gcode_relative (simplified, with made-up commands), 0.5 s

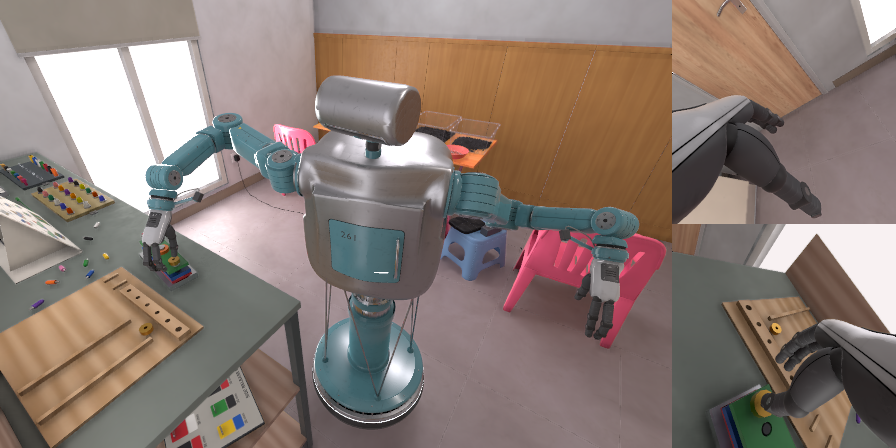R 324 -505 102, 0 0 -100, 99 11 0, 43, tips 15 18 124, 24 76 125, 6 76 125. L 145 540 49, 0 0 -100, -100 0 0, 96, tips 15 12 123, 21 -106 124, 4 -106 125. Base. Camera 837 151 676, -79 -27 -56, -31 95 -1

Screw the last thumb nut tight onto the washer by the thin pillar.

T1 G91 G1 X41.4 Y11.4 Z-6.5 A-0.1 B0.4 C-21.9 S43.1
